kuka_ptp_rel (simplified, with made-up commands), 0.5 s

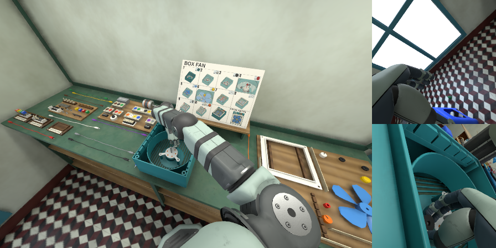R joints 95 -4 4 35 56 -100 141, 517 -211 63, 0 0 -100, -97 23 0, 21, tips 13 21 105, 20 55 105, 5 55 105, -9 36 47. L joints 153 33 -104 127 -58 8 -34, 141 588 169, 0 0 -100, -63 -78 0, 81, tips 13 10 103, 18 -89 104, 3 -89 105, -11 -90 102. Torso joints 718. Base. Head -31 46. Camera 123 -41 652, 60 -36 -72, -52 -86 0

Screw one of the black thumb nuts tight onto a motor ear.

R: PTP_REL {A1 12.19, A2 -11.74, A3 -4.10, A4 26.58, A5 -11.82, A6 27.30, A7 -29.24}
R: GRIP(29.7)
R: SET_thumb({thumb_x -0.2, thumb_y -4.2, thumb_z 0.2})
R: SET_index({index_x 0.2, index_y 5.0, index_z 0.4})
R: SET_middle({middle_x 0.0, middle_y 5.7, middle_z 0.4})
L: PTP_REL {A1 0.03, A2 -0.15, A3 -0.12, A4 0.26, A5 -0.08, A6 0.03, A7 -0.18}
